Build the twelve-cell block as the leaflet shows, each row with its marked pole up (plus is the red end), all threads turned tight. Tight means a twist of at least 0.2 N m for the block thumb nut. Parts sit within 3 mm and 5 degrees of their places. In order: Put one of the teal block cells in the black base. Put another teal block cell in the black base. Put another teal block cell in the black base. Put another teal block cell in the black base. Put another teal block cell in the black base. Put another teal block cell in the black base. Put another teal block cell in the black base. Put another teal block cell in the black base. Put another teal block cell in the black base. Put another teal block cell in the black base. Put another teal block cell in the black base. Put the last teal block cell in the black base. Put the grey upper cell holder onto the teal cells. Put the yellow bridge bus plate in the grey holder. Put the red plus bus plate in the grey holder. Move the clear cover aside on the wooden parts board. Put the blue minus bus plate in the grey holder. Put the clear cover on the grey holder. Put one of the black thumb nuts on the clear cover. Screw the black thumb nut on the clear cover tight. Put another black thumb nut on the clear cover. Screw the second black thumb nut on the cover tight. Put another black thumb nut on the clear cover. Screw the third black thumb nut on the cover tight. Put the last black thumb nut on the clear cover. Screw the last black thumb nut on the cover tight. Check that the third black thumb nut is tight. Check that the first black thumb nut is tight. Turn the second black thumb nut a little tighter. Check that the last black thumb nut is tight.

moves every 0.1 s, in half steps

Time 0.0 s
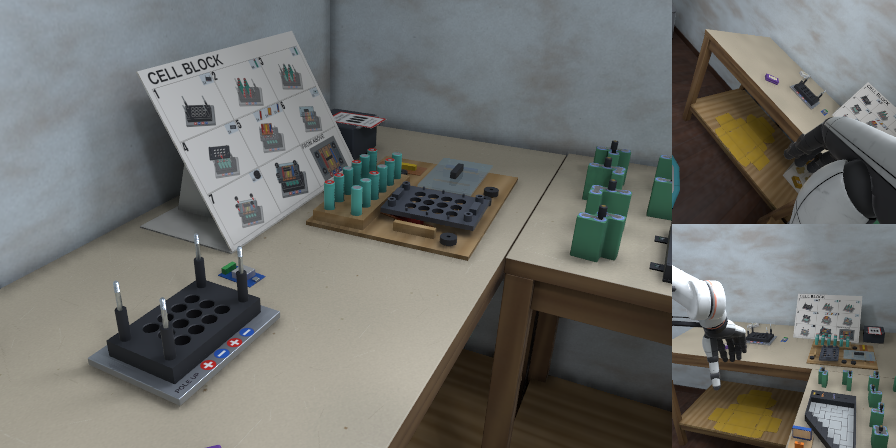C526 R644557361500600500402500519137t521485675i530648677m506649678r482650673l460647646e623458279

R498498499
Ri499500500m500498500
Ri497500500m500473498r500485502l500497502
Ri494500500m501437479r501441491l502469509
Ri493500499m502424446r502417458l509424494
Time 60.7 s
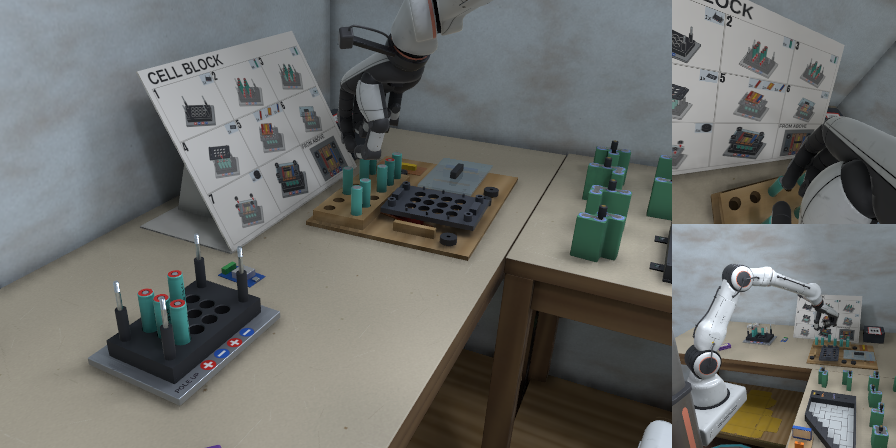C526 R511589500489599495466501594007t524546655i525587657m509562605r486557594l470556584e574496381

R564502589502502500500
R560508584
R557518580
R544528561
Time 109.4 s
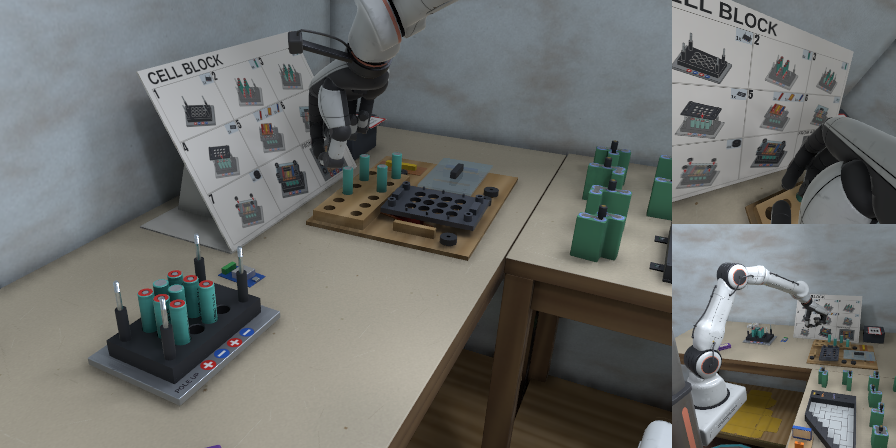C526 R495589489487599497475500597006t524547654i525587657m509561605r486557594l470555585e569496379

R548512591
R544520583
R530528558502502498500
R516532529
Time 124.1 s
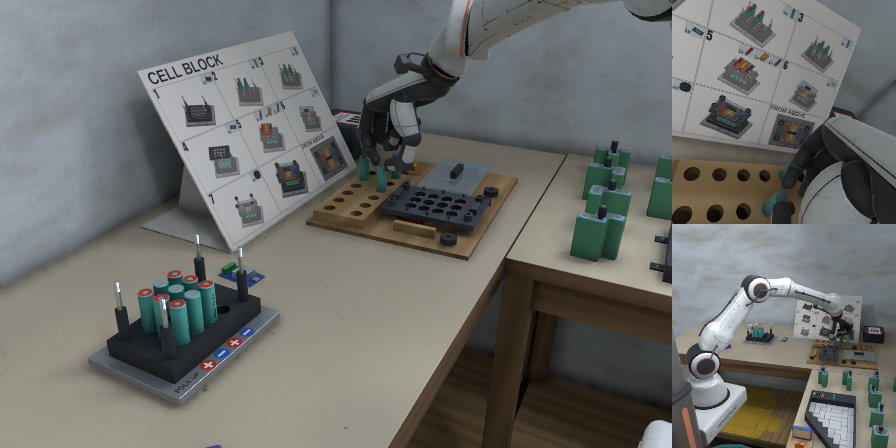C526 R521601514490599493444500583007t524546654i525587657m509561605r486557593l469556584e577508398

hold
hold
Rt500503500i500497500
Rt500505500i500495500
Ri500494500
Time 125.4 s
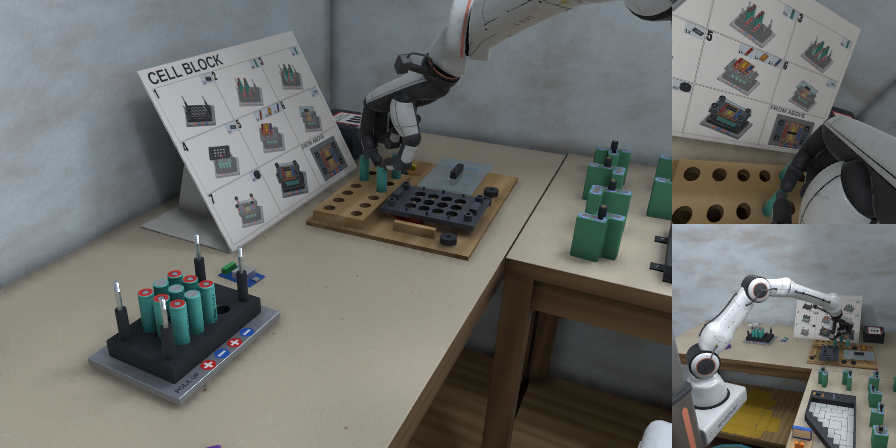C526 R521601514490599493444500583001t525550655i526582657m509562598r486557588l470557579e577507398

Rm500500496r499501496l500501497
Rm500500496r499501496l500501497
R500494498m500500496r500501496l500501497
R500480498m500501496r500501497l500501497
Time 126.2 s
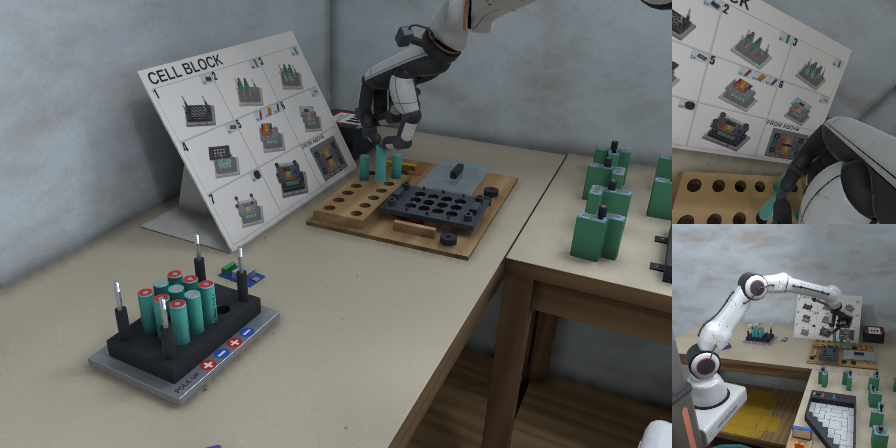C526 R520588512490599493442500582002t524550655i526582657m509564590r486559580l469559572e578504394

R454430435500480500500m500500499r500502499
R443448420498474500500
R438464412498470500500
R436474407498470500500
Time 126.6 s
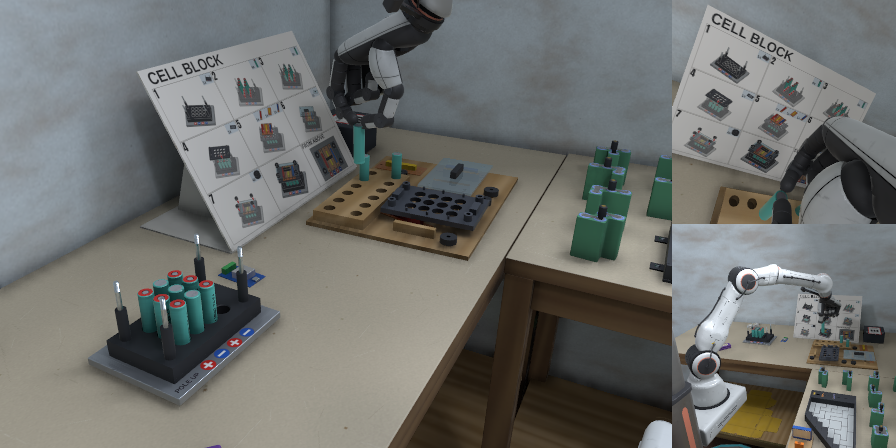C526 R508577496492599492428500570002t524550655i526582657m509564589r486561579l469559572e577498385

R434476407498470502500
R436478409498470502500
R434478407498468500500
R434478405498468500500
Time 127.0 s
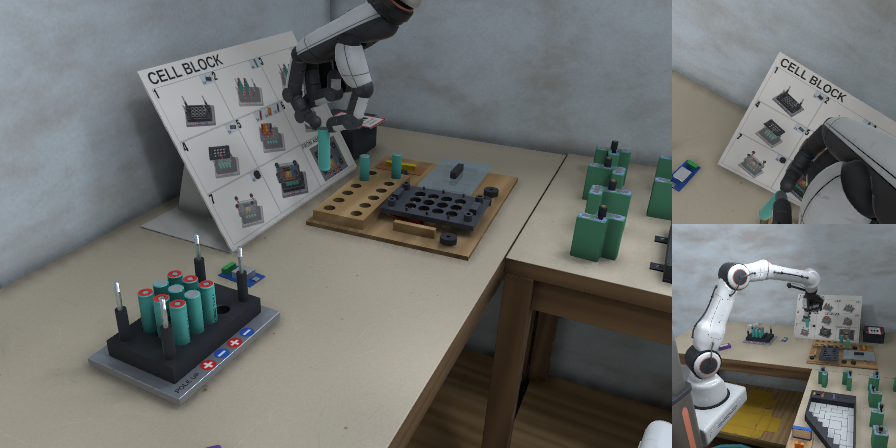C526 R496572478494599491416500554002t524550655i526582657m509564589r486561579l469559572e575494377

R434478407498470502500
R436478409498470502500
R434478407498468500500
R436478407498470500500
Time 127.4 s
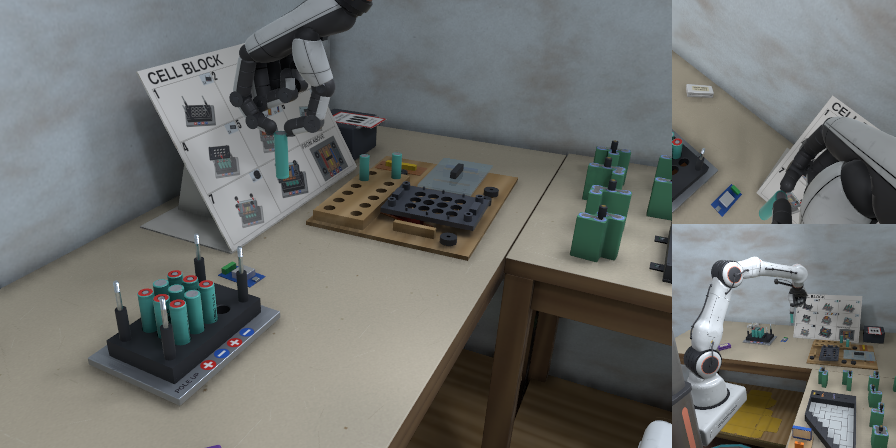C526 R480567456497599490405500530002t524550655i526582657m509564589r486561579l469559572e572492372

R436478407496470502500
R436478409496470502500
R434482409498470500500
R436496411498470500500
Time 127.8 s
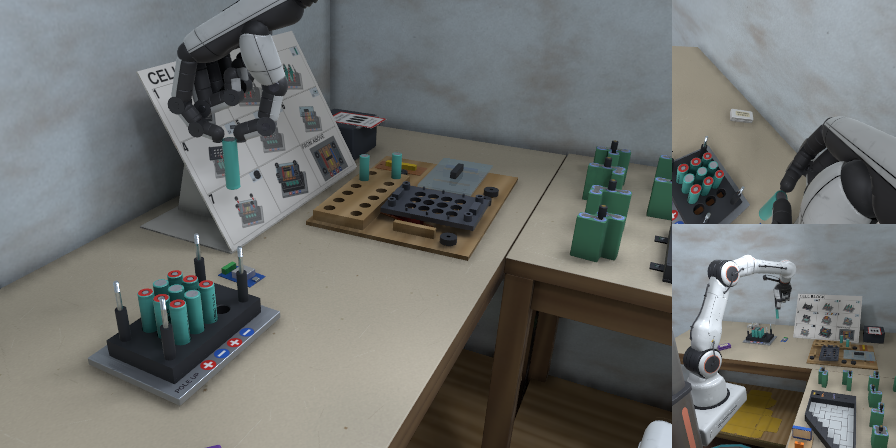C526 R465563436500599489400501508002t524550655i526582657m509564589r486561579l469559572e568492368

R443516418498472502500
R456550437498478502500
R469580456498486502500
R484600477498494502500
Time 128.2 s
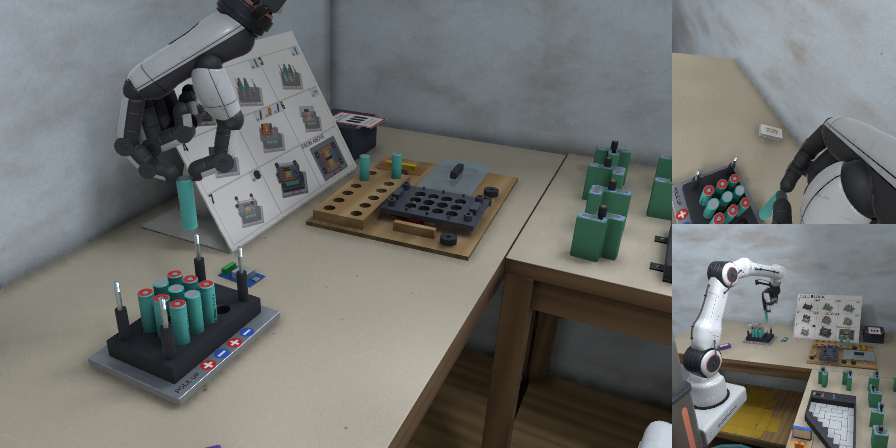C526 R455573422502599489400501491002t524550655i526582657m509564589r486561579l469559572e562494368

R497602492498498502500
R504582500
R504558502
R502528500
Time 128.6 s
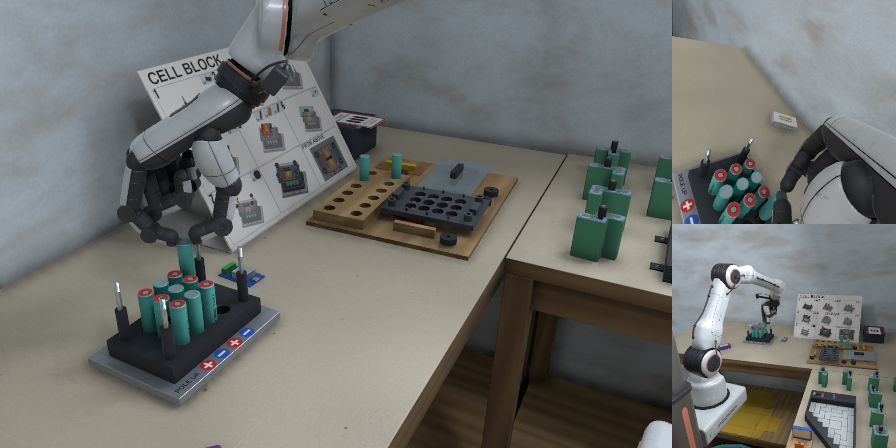C526 R454591421502599488401500490002t524550655i526582657m509564589r486561579l469559572e559496371

R502508500
hold
hold
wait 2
R504498500
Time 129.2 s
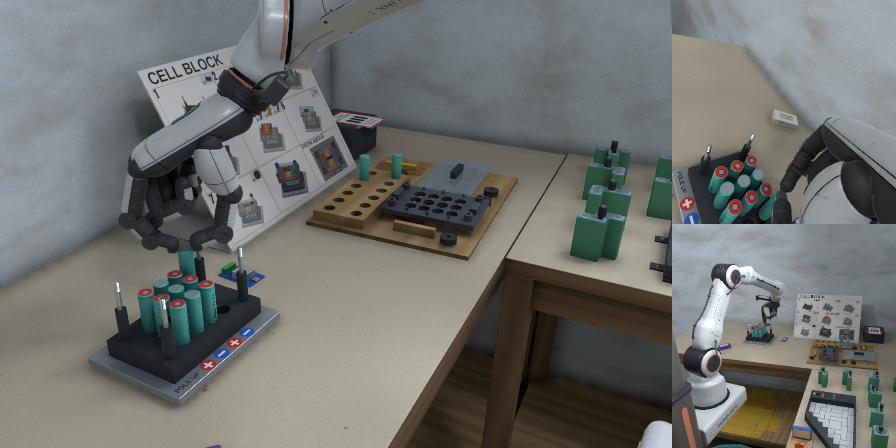C526 R454592421501599488400500490002t524550655i526582657m509564589r486561579l469559572e559497371

R504500502
hold
hold
hold
R502500500500500502500
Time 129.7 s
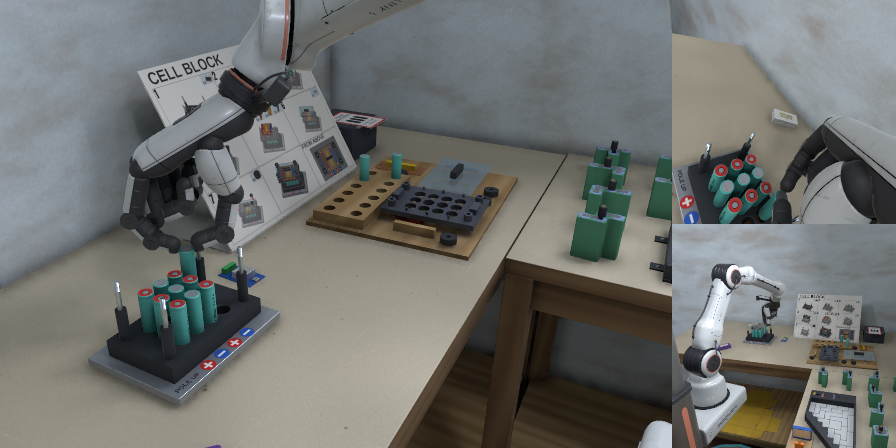C526 R455592421501599488400500490002t524550655i526582657m509564589r486561579l469559572e559497371

R504504500500500504500
R504506500498500504500
R504508500
R502510498
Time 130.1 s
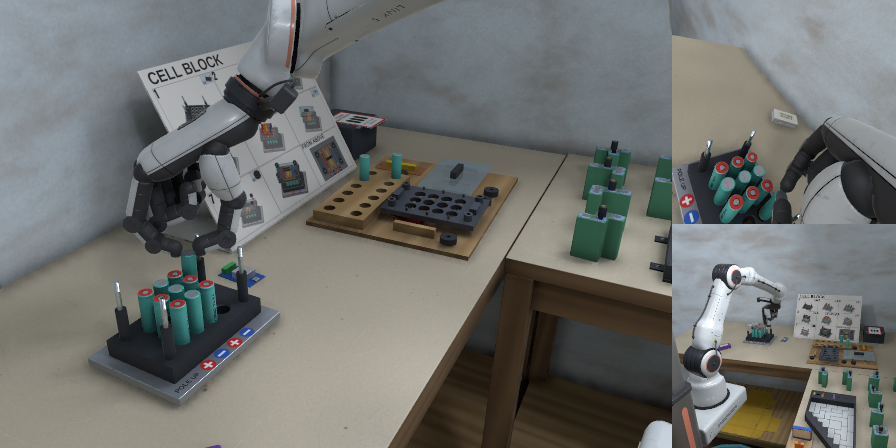C526 R455594421499599487400498490002t524550655i526582657m509564589r486561579l469559572e559497372

R502510498
R502510498
R502510500
R500508500
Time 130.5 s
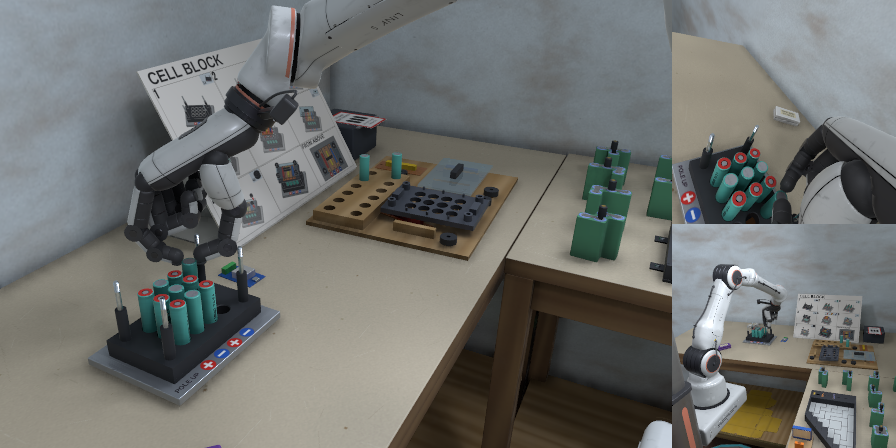C526 R455597421499599487400498490002t524550655i526582657m509564589r486561579l469559572e558497372

R500506500
R502502498
R502500498
hold
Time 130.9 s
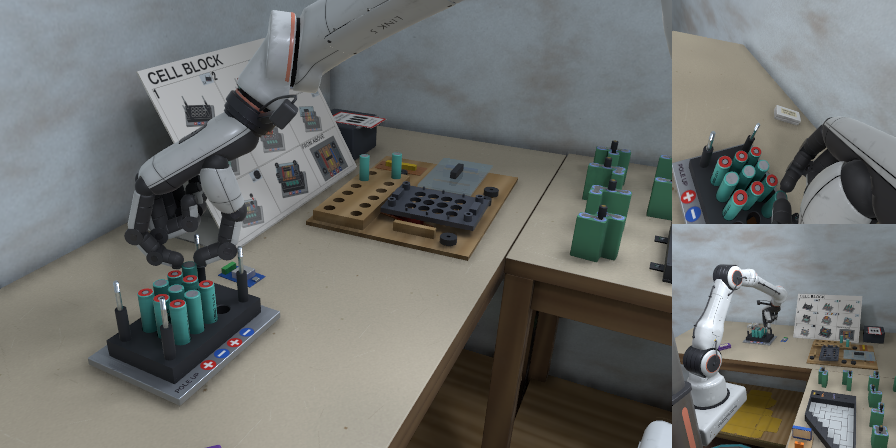C526 R455598421499599487400498490002t524550655i526582657m509564589r486561579l469559572e558498372

hold
Rt500505498i501494497
Rt500501499i500498499
Rt500499500i500501500
Rt500498500i500502500
Rt500497500i500503500
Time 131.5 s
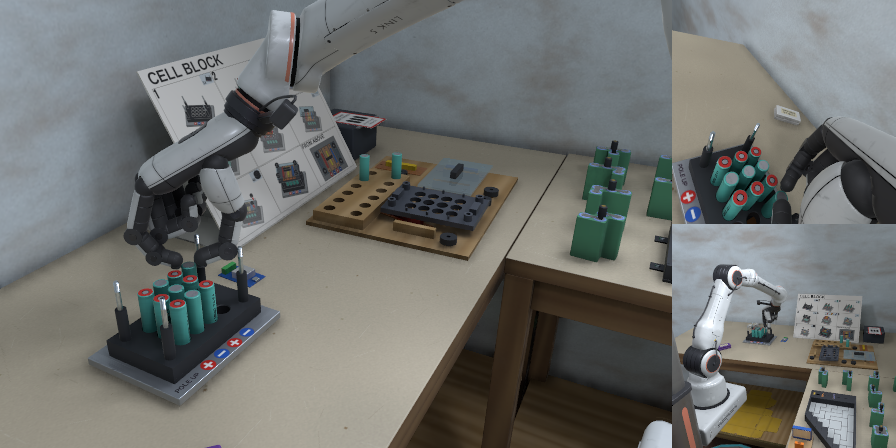C526 R455598421499599487400498490003t524549655i526583657m509564589r486561579l469559572e558498372

Ri499504500m500500502r500499501l500499501
Rt500499500m500499508r500498506l501498505
Rm500499508r500498505l500498504
Rm500500509r500498509l501498507
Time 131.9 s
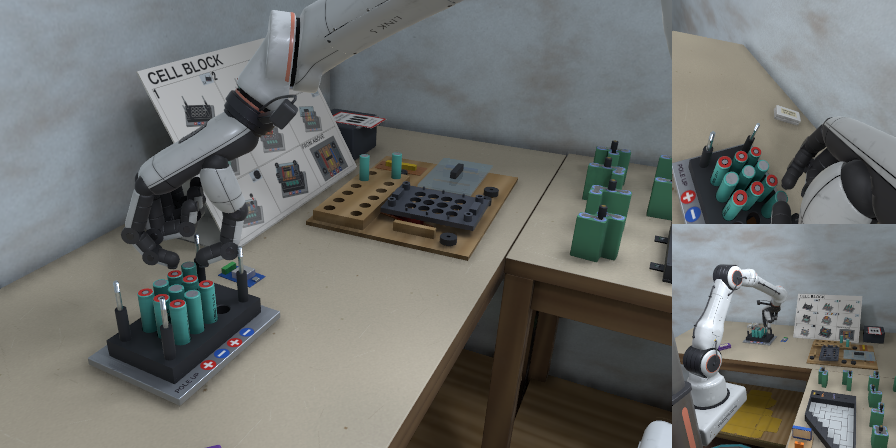C526 R455598421499599487400498490007t524547655i525587657m509562597r486559585l469557576e558498372

Rm500500503
R502494498m500500503r500499506l500500504
R506476496m500500503l500500502
R514456495500502500500r500500503l500500502
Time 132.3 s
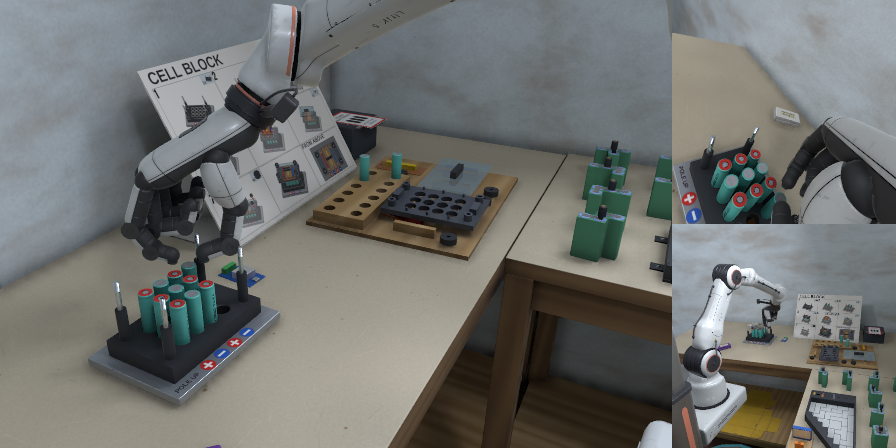C526 R455595421499599487400498491007t524547655i525587657m509562601r486557592l469556582e559497372

R530438502500506500500m499500503l501500502
R545436515500512500500m499500503l501500502
R557450542500522500500
R566470567500528498500m500500502l500499501
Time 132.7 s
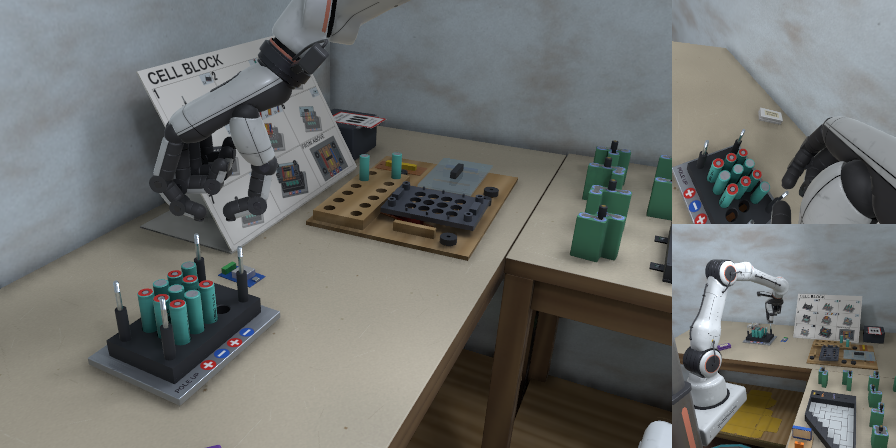C526 R466583427497599487400497503007t524547655i525587657m509562604r486557594l470556584e567492367

R569492581500530498500
R566502587500530498500
R564506589500530498500
R564506589500530498500
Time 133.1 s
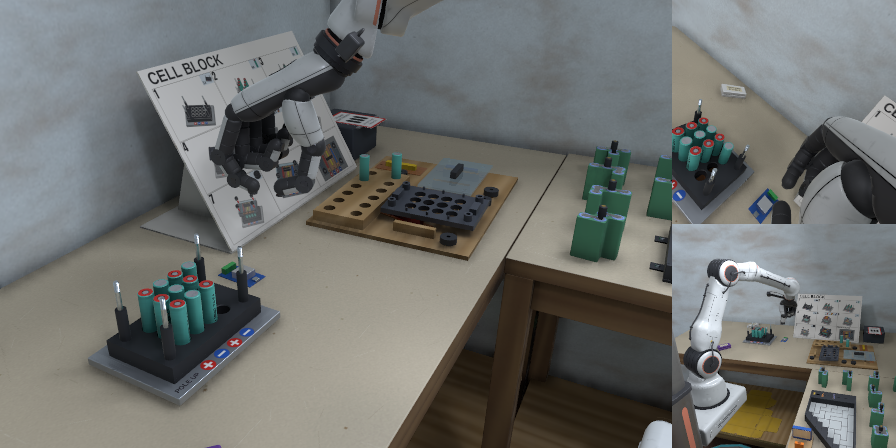C526 R478583444495599487403498523007t524547655i525587657m509562605r486557594l469555584e572491369

R564508591502530498500
R562508592502532498500
R558508592502530498500
R554506592502530498500
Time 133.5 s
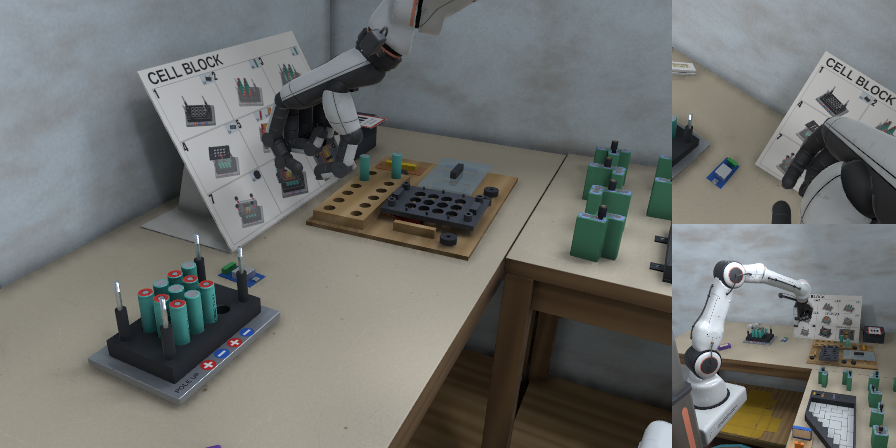C526 R491585464493599488411499545007t524547655i525587657m509562605r486557594l469555584e575492374

R552508596502530498500
R550506596502528498500
R547506597502530498500
R545506597502530498500
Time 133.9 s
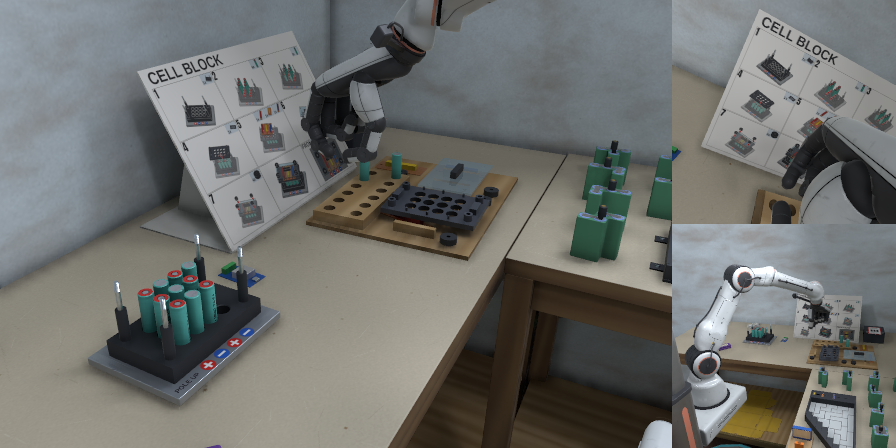C526 R502587485492599490423500564007t524547655i525587657m509562605r486557594l469555584e575497383

R543508597504528498500
R545506599504528498500
R541508597502528500500
R537512599502528500500
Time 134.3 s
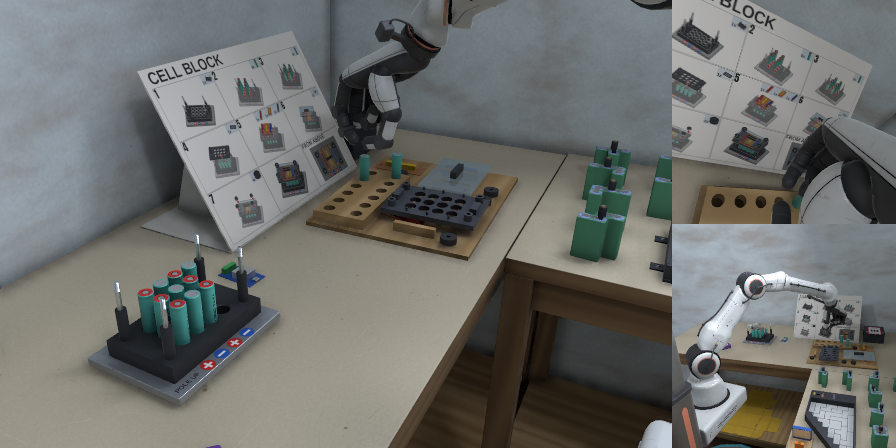C526 R511589507490599491438501579007t524547655i525587657m509562605r486557594l469555584e575505394

R528522596504526498500
R516530587504522498500
R500532560504512500500
R492528536504506500500
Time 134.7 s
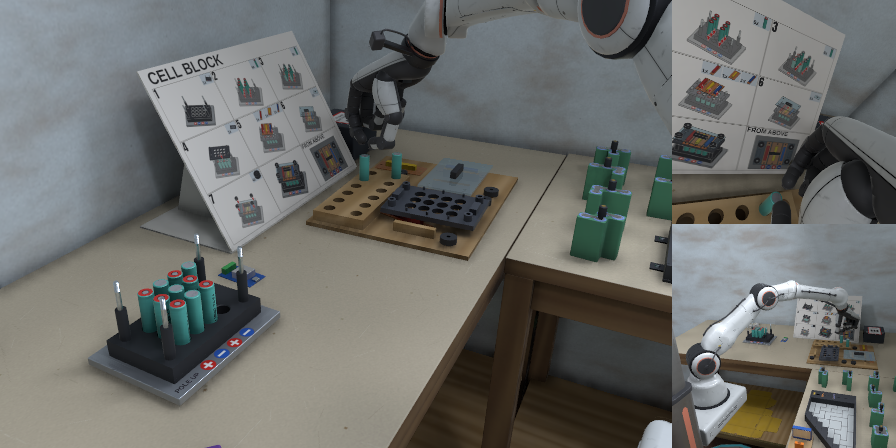C526 R515596526489599493451501587007t524547655i525587657m509562605r486557594l469555584e573517406

R493514514
hold
hold
hold
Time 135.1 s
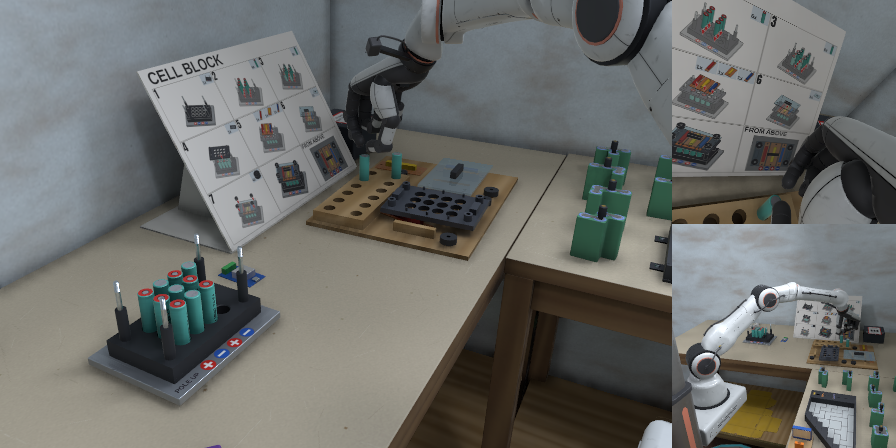C526 R514597528489599494452500588007t524547655i525587657m509562605r486557594l469555584e573519407

hold
hold
R498498496
hold
R498496496
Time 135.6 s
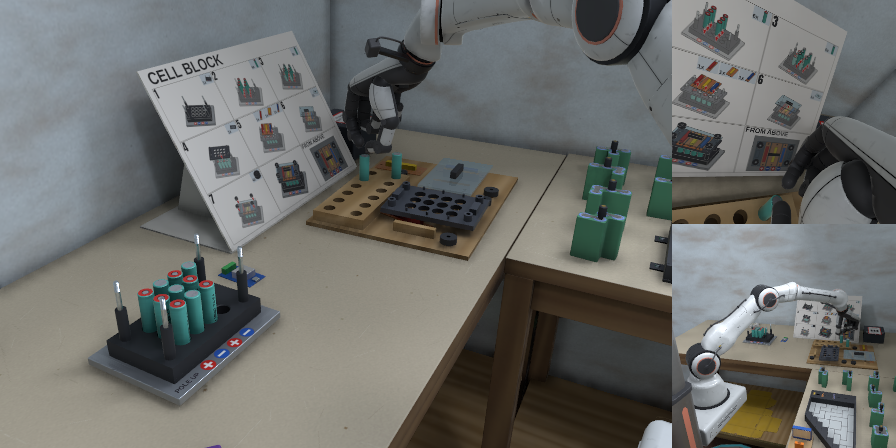C526 R514597527489599494452500588007t524547655i525587657m509562605r486557594l469555584e572519407

hold
hold
R500500498
R500510498
R500522498
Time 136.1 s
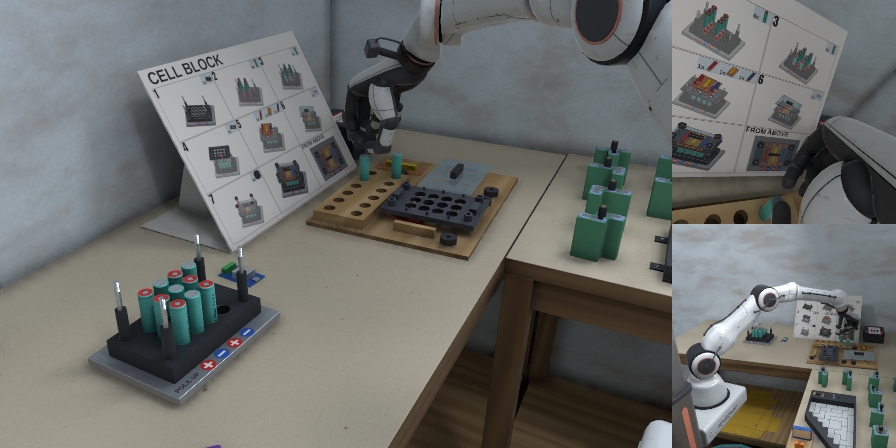C526 R514598527489599494452500588007t524547655i525587657m509562605r486557594l469555584e572519407

R502518498
hold
R500496498500500500500
hold
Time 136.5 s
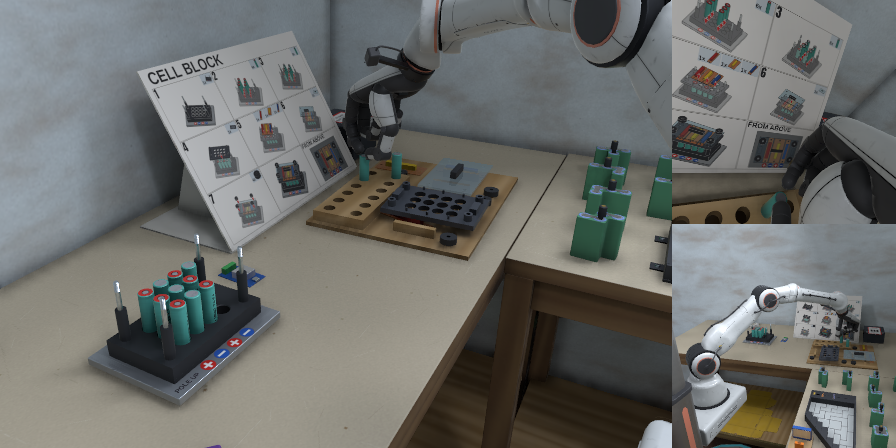C526 R514601528489599494452500588007t524547655i525587657m509562605r486557594l469555584e572520407

hold
Rt500503500i500497500
Rt500505500i501494500
hold
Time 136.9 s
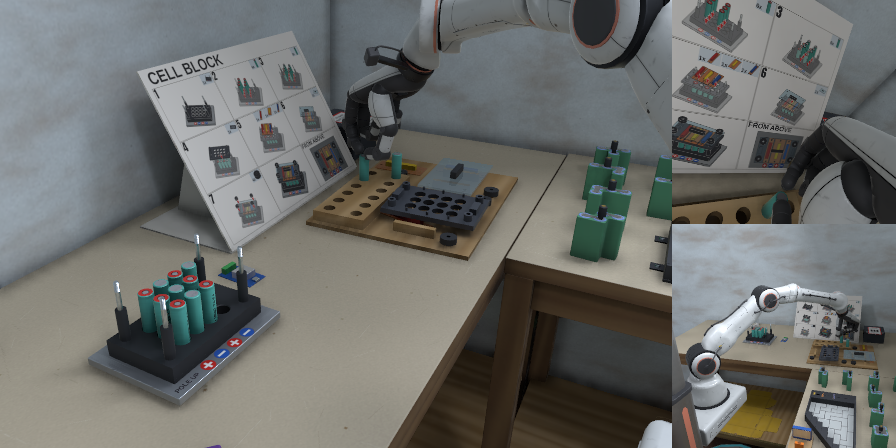C526 R514601527490599494452500588005t524548655i525586657m509562605r486557594l469555584e572520407

Rt500503500i501494499
Rt500499500i500498499
Rt501502498i501496497m500500499r500500499l501500499
Rt501505497i501494497m500500495r500500496l501501496
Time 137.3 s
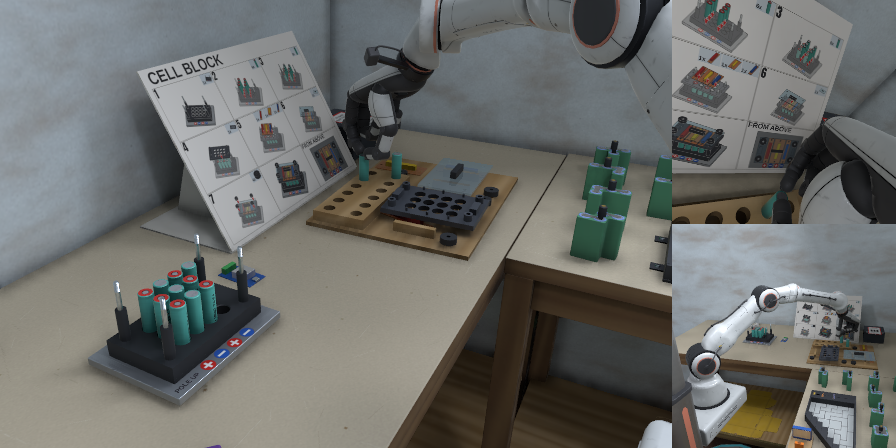C526 R514601528490599494452500588001t524549655i526582657m509562605r486557593l470555584e572520407

Rt501507496i501493496
Rm500500495r500500496l501501496
Rt501508497i501492497m500500496r500500496l501501497
Rm500500496r500500496l501501497
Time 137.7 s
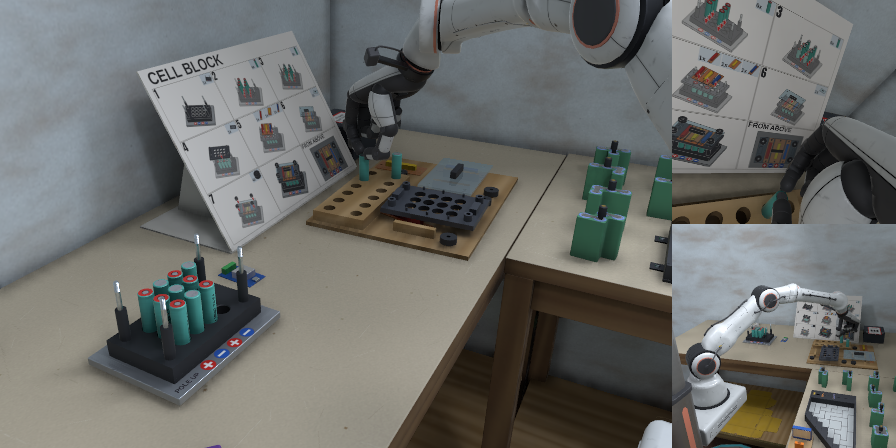C526 R514601528490599494452500588002t525549655i526582657m509562599r486557589l470557580e572520407

Rm500500496r500501496l500501497
Rm500500496r499501496l500501497
R502494498t501509496m500500496r499501496l500501497
R502480498m500500496r499501496l500501497
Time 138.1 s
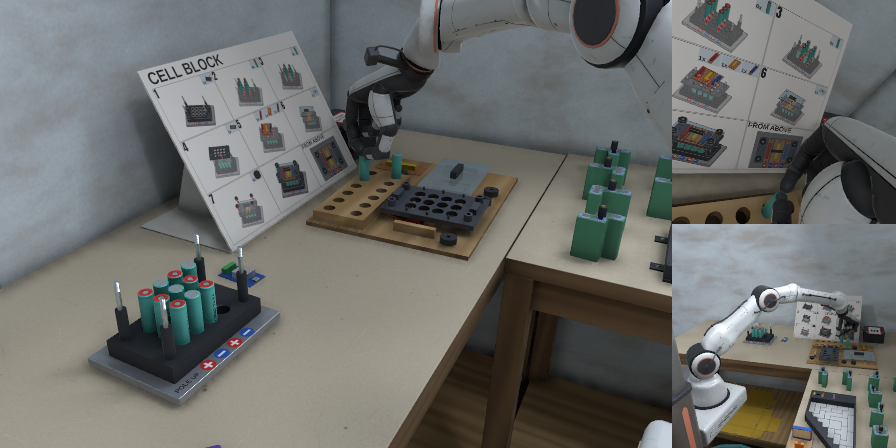C526 R514601528490599494452500588001t525549655i525582657m509562593r486558583l470558575e572520407

R500464494
R493454481500502500500m500502498r500502498l500501498
R483454463500506500500
R468460436500510500500
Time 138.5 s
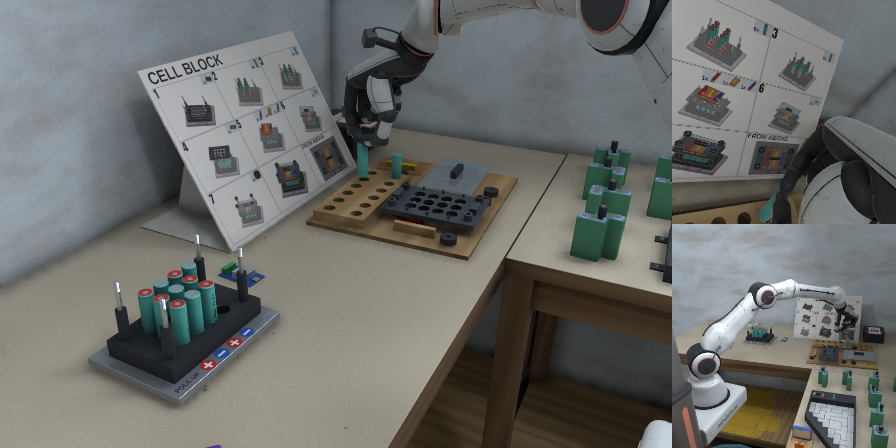C526 R512592524489599494454500589002t525550655i525582658m509564590r486560580l469560572e572515403

R460470413500512498500m500500499r500502499
R455478403500514498500
R453482401500514500500
R453486401498514500500
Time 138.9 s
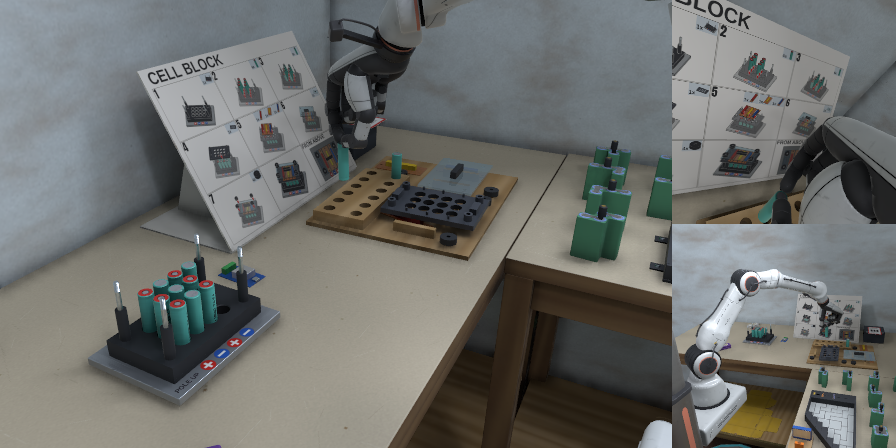C526 R504588507489599496462499592002t525550655i525582658m509564589r486561579l469560572e571501387

R453486401498514498500
R453486401498514498500
R455486403498514498500
R455486401498514498500
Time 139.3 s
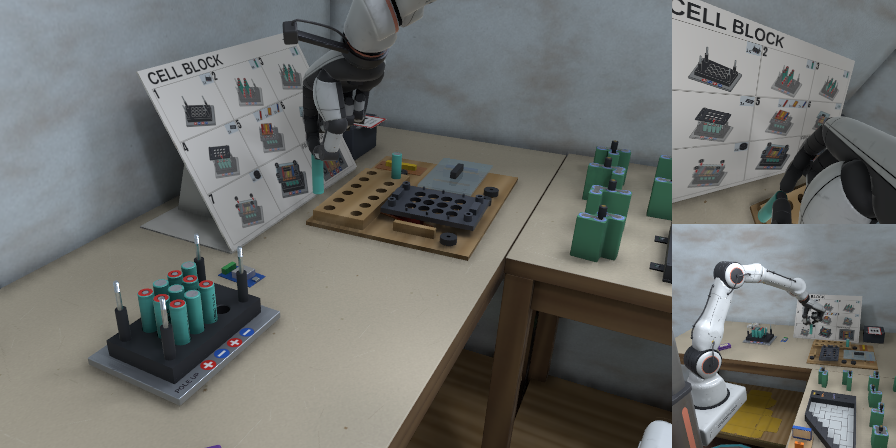C526 R493585486488599498472499596002t525550655i525582658m509564589r486561579l469560572e570493372

R453486401498514500500
R453486403498514500500
R453486403498514498500
R453486401498514498500
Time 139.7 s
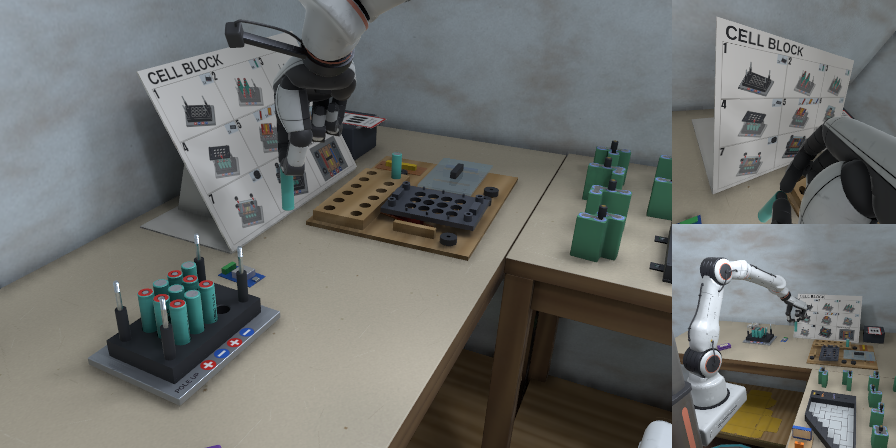C526 R483582465488599499483499599002t525550655i525582658m509564589r486561579l469560572e571489361

R455486401496514500500
R455486403496514500500
R453486401498514498500
R453488403498514498500
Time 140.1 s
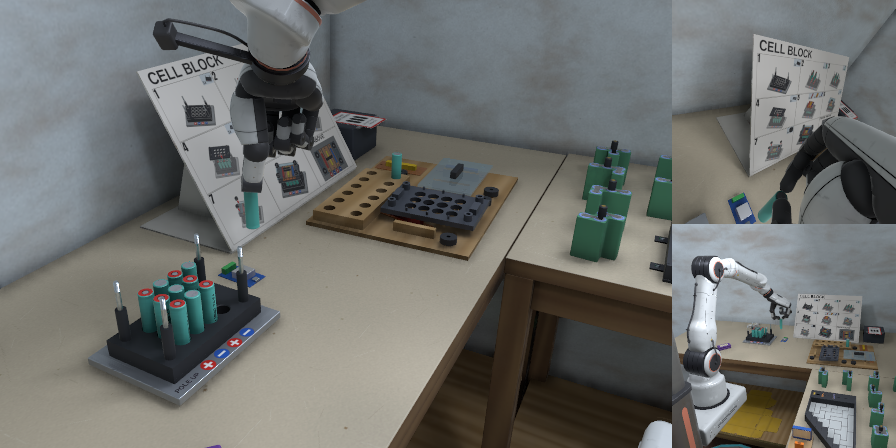C526 R471579440488599501496499600002t525550655i525582658m509564589r486561579l469560572e570487354

R454492405498514500500
R458502409496512500500
R461512419496512500500
R473522448
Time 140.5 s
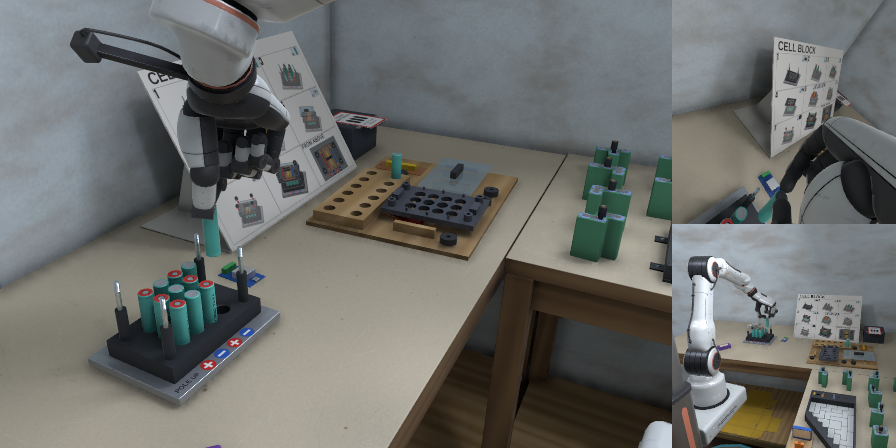C526 R463579423488599501505499600002t525550655i525582658m509564589r486561579l469560572e566488350

R488528475498502500500
R499520492
R502506498498500500500
R502498500
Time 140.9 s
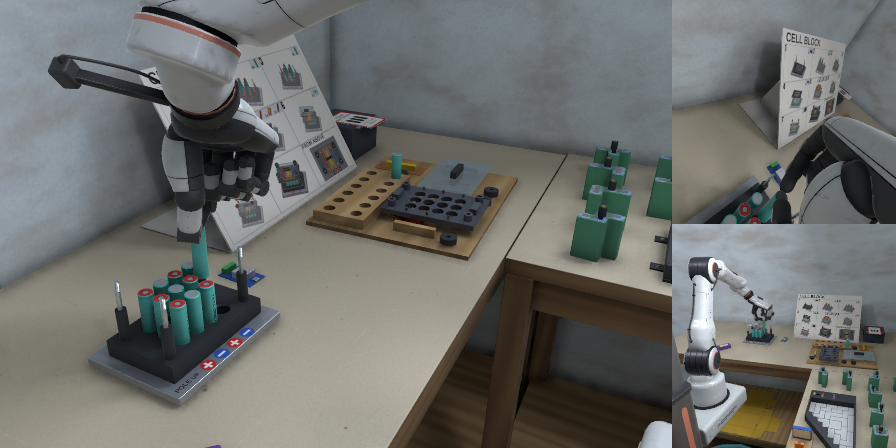C526 R460584418488599501507500600002t525550655i525582658m509564589r486561579l469560572e563489350

hold
hold
hold
R504498502
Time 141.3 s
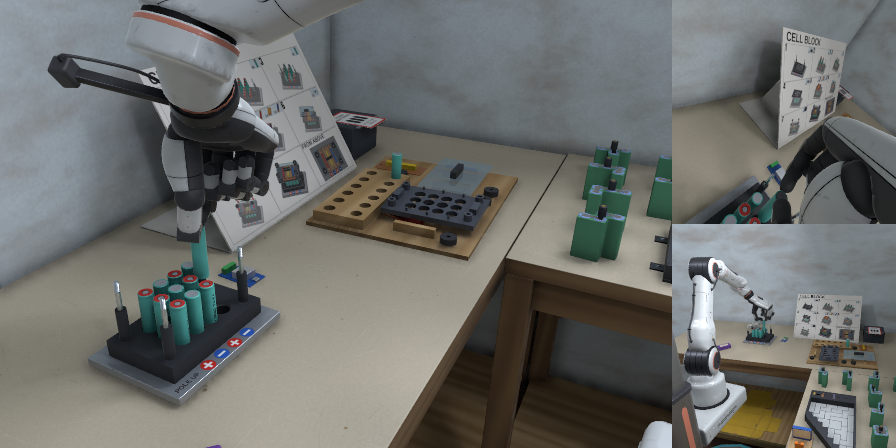C526 R460584418488599501508500600002t525550655i525582658m509564589r486561579l469560572e563489350

R506500502
hold
hold
R502496500
hold
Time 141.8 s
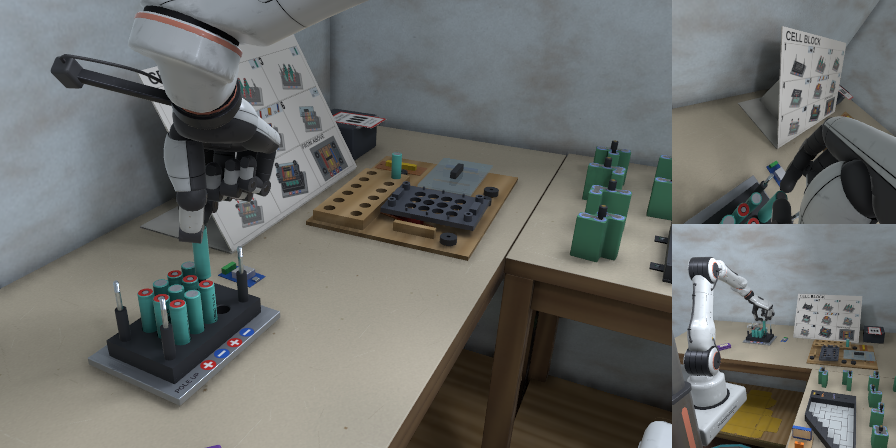C526 R460584418488599501507500600002t525550655i525582658m509564589r486561579l469560572e563489350

R502502500502500500500
R504508498506500500500t500508496
R504518498508500501500
R502530498506500502500
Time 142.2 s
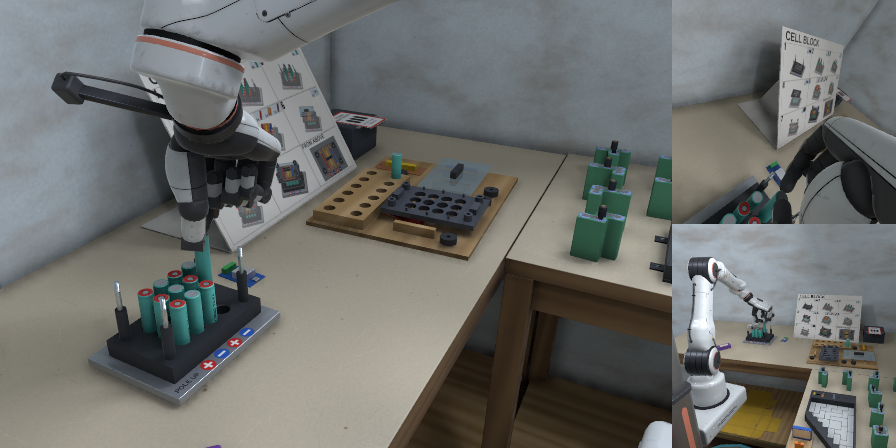C526 R461587418488599505507496600002t524550655i525582658m509564589r486561579l469560572e563489350

R502536500
R502532500
R502518500
hold
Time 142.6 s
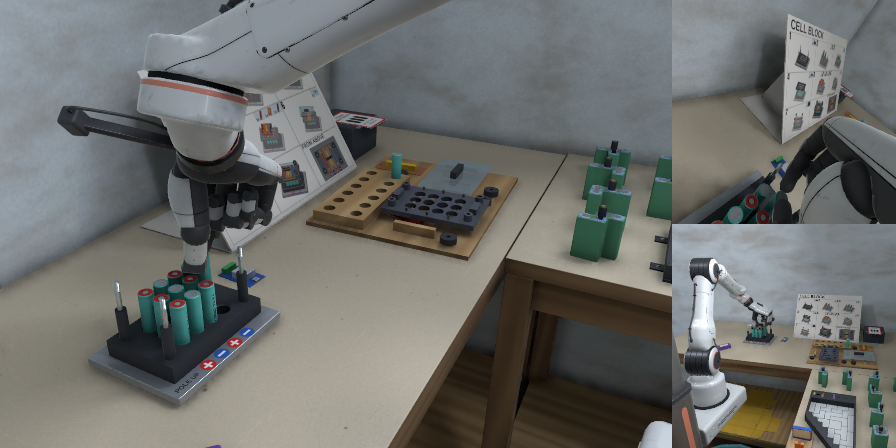C526 R460593418487599505508496600002t524550655i525582658m509564589r486561579l469560572e561490350

hold
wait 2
R504500500
R504506500
R504510500
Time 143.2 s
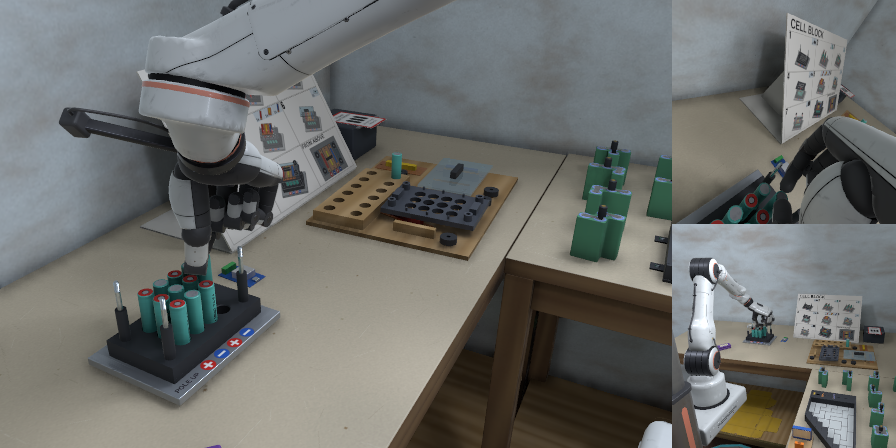C526 R461594418487599505508496600002t524550655i525582658m509564589r486561579l469560572e561490350

R502510500
R502508500
R502510500
R504510500
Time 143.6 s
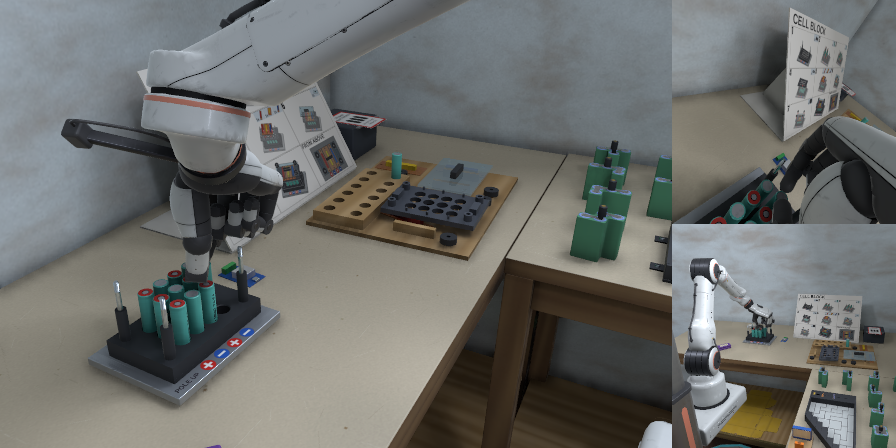C526 R461596418487599505508496600002t524550655i525582658m509564589r486561579l469560572e560490351

R502508500
R502504500
R502502500
hold
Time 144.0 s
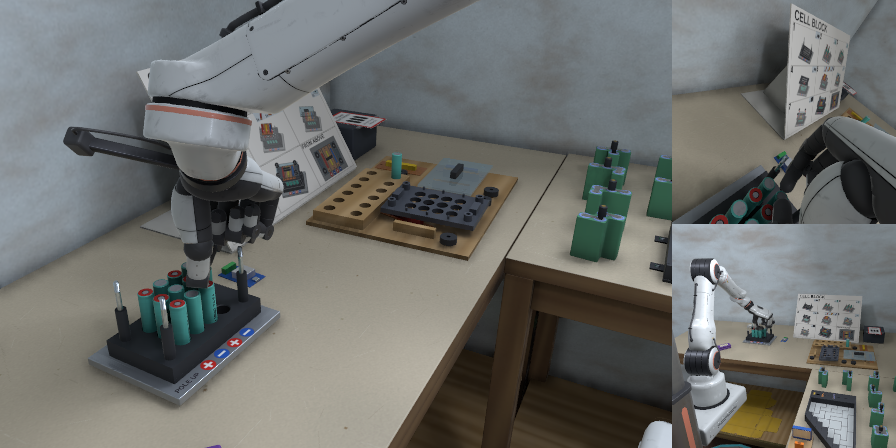C526 R461598418487599505508496600002t524550655i525582658m509564589r486561579l469560572e559491351

hold
Rt500505498i501494497
Rt500502499i500498499
Rt500499500i500501500
Rt500498500i500502500
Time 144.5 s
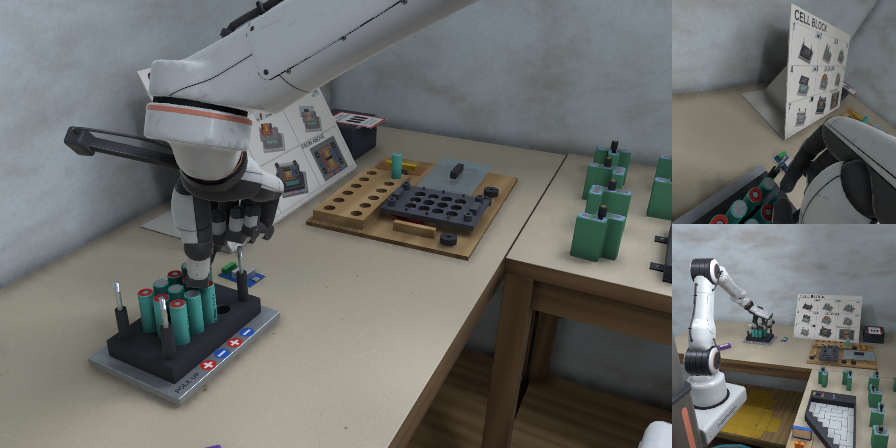C526 R461598418487599505508496600002t524550654i525582658m509564589r486561579l469560572e559491351

Rt500497500i500503500
Rt500496500i500503500
Rt500496501i499503500
Rt500496501
